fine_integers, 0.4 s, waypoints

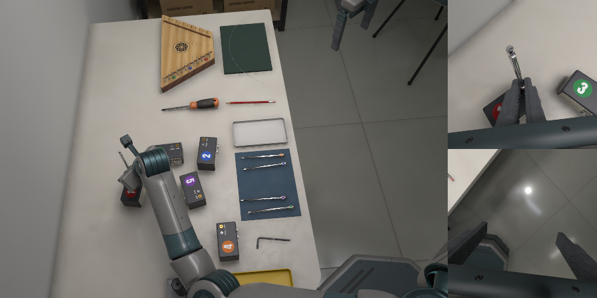R 720 -334 213, 0 0 -100, 0 -100 0, 128. L 856 450 72, 56 13 -82, 23 -97 1, 9. Camera 228 550 1126, 41 -30 -86, -64 -77 -4
72022,-33367,21292,31413,-6,-25,12800,85559,45026,7238,-29158,-3494,-9305,916

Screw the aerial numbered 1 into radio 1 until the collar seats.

72064,-33362,21266,31407,-9,-18,12800,85474,45178,6810,-29828,-693,-9381,0
